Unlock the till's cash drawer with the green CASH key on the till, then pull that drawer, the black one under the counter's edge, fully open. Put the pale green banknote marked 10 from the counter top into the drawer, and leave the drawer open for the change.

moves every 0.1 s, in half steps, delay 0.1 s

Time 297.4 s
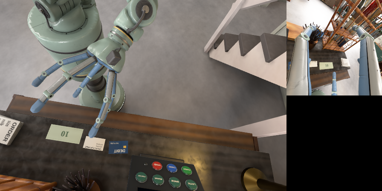C567 R465591280443541428432527569182t500400692i595469692m559581692r441581692l405469692e496523373

hold
Rt500511505i495502503m497495503r503495503l505502503
Rt500553514i474508510m484478510r516478510l526508510
Rt500598509i444518514m465452514r535452514l556518514
Rt500627483i429523509m458443510r542443510l571523509
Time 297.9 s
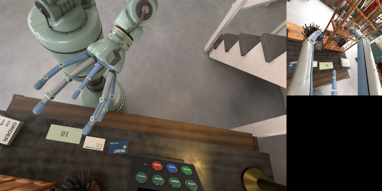C567 R465591280444541428432527568114t500456706i569477702m543559702r457559702l431477702e496523373

Rt500614457i439520502m463450502r537450502l561520502
Rt500565465i467511499m479472499r521472499l533511499
Rt500516489i493502500m495493500r505493500l507502500
Ri501500499m500500499r500500499l499500499
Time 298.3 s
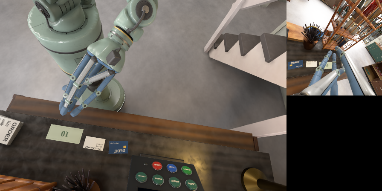C567 R465591280444541428432527568050t500564668i513496705m508512705r492512705l487496705e496523373

Rt500477515i491503487m494491487r506491487l509503487
Rt500461518i495502462m496495462r504495462l505502462
Rt500449518i502499439m501502438r499502438l498499439
Rt500458511i506498447m503504446r497504446l494498447
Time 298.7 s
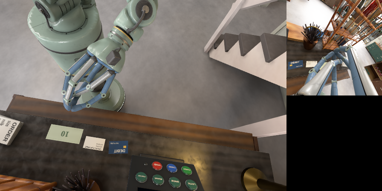C567 R465591280444541428432527568024t500535682i506498667m506508671r494508671l494498667e496523373

Rt500468510i508498471m503504467r497504467l492498471
Rt500465517i504499486m499499482r501499482l496499486
Rt500495499m502502494r498502494
Ri502499496m501501495r499501495l498499496
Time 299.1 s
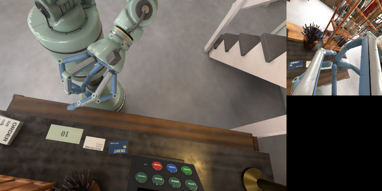C567 R465591280444541428432527568010t500503691i514495635m509513637r491513637l486495635e496523373

R512506496501498498500t500497501
R532514493502498494500t500498501
R556524490505496489500
R575534486507494486500
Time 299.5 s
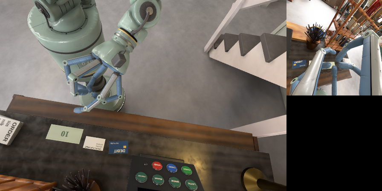C567 R472594279447544428433529568009t500500692i515495633m509513633r491513633l485495633e498523370

R585538483509492484500
R589540481508490481500
R590540482508490481500
R590542482508490481500
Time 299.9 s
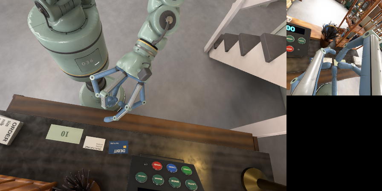C567 R492603275457555428433533566009t500500692i515495633m509513633r491513633l485495633e503525363

R591542480508490481500
R590538482508490481500
R590542482508490481500
R593542482508490481500
